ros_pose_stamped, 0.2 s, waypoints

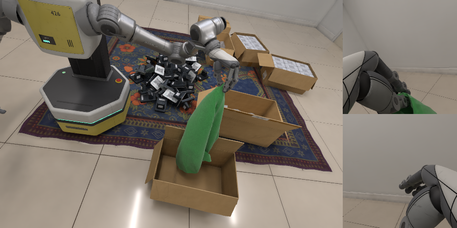R 539 -73 532, 27 71 -65, 93 -3 35, 104, tips 9 -10 133, 25 112 135, 7 113 135, -11 113 131. L 365 760 683, 44 22 -87, -50 -74 -45, 0, tips 17 -41 135, 26 -55 136, 6 -54 136, -11 -51 132. Camera 869 533 1071, -65 6 -75, -7 99 14
right_pose: {position: {x: 0.5393, y: -0.0731, z: 0.5322}, orientation: {x: -0.603, y: -0.679, z: -0.391, w: 0.147}}
right_gripper: {position: 0.1037}
right_thumb: {thumb_x: 0.0088, thumb_y: -0.0099, thumb_z: 0.1331}
right_index: {index_x: 0.0249, index_y: 0.1122, index_z: 0.1349}
right_middle: {middle_x: 0.0065, middle_y: 0.1127, middle_z: 0.1353}
right_ring: {ring_x: -0.0114, ring_y: 0.1131, ring_z: 0.1314}
left_pose: {position: {x: 0.3649, y: 0.7600, z: 0.6827}, orientation: {x: -0.915, y: 0.311, z: -0.180, w: 0.183}}
left_gripper: {position: 0.0000}
left_thumb: {thumb_x: 0.0170, thumb_y: -0.0413, thumb_z: 0.1348}
left_index: {index_x: 0.0261, index_y: -0.0545, index_z: 0.1358}
left_middle: {middle_x: 0.0057, middle_y: -0.0538, middle_z: 0.1361}
left_ring: {ring_x: -0.0109, ring_y: -0.0514, ring_z: 0.1318}

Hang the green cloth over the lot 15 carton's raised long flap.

right_pose: {position: {x: 0.5395, y: -0.0732, z: 0.5319}, orientation: {x: -0.603, y: -0.679, z: -0.391, w: 0.147}}
left_pose: {position: {x: 0.3121, y: 0.7663, z: 0.6737}, orientation: {x: -0.930, y: 0.274, z: -0.169, w: 0.178}}
left_thumb: {thumb_x: 0.0215, thumb_y: -0.0770, thumb_z: 0.1174}
left_index: {index_x: 0.0199, index_y: -0.0344, index_z: 0.1258}
left_middle: {middle_x: 0.0057, middle_y: -0.0413, middle_z: 0.1293}
left_ring: {ring_x: -0.0109, ring_y: -0.0513, ring_z: 0.1317}
